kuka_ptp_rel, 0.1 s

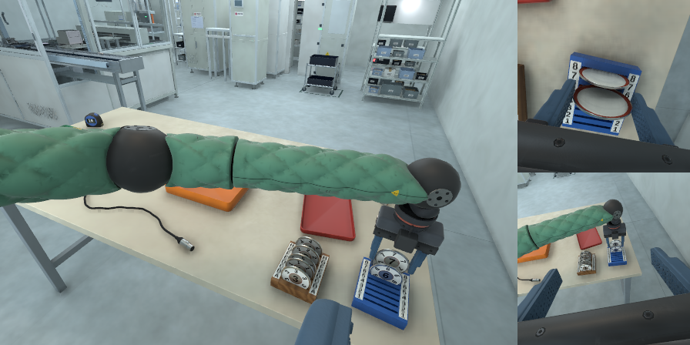R joints 44 48 -7 141 -117 87 23, 626 -251 1267, 78 45 -42, 53 -84 7, 110. L joints 79 2 -79 44 -107 88 -111, 1022 -70 875, 2 1 -100, 47 -88 0, 67. Torso joints 659. Camera 565 -213 1333, 47 70 -54, 84 -55 2

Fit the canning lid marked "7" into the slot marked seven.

L: PTP_REL {A1 -0.09, A2 0.08, A3 -0.04, A4 0.17, A5 -0.02, A6 -0.06, A7 0.10}
L: GRIP(62.3)
